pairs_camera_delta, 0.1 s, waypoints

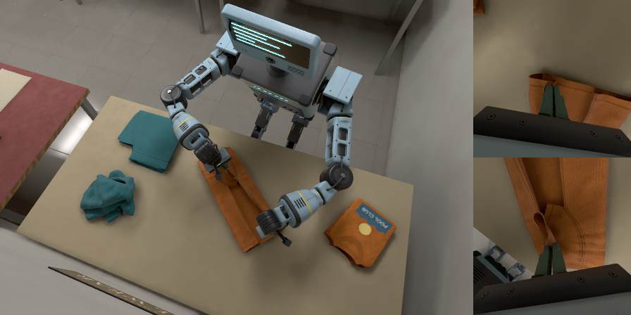R -53 39 1273, 30 29 91, -82 56 10, 5. L 155 296 1183, 21 34 92, -85 52 0, 2. Base. Camera 1239, -3 -45 -89

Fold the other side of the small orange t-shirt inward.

R: position x=-11 y=+21 z=+25 rotation rx=-0.4 ry=-0.5 rz=+0.4 grip=+2 | L: position x=-5 y=+8 z=+9 rotation rx=+0.7 ry=+1.3 rz=-0.8 grip=-2 | base forward=+0 left=+0 turn_left=+0.0
